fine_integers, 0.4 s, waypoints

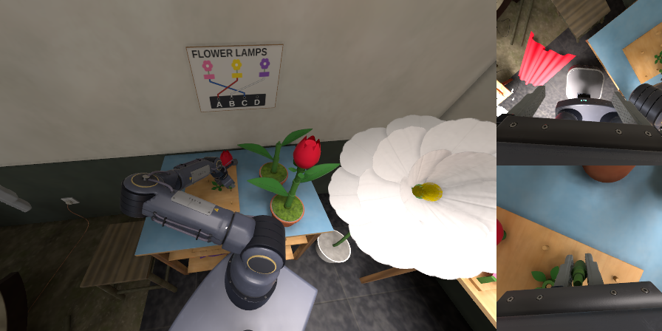R 388 -440 70, -13 -34 -93, -94 35 0, 19. L 432 109 537, 0 0 -100, 0 -100 0, 110. Base. Head -55 48. Camera 18 -65 804, 38 -55 -75, -82 -57 0
38757,-43985,6974,16115,-23094,3040,1890,43238,10928,53703,-31411,2,35,11000,0,0,0,-9618,8427

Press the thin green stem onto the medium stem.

36128,-44462,21659,14054,-24285,2694,793,43225,10917,53710,-31409,2,7,11000,-12,0,1,-9610,8425
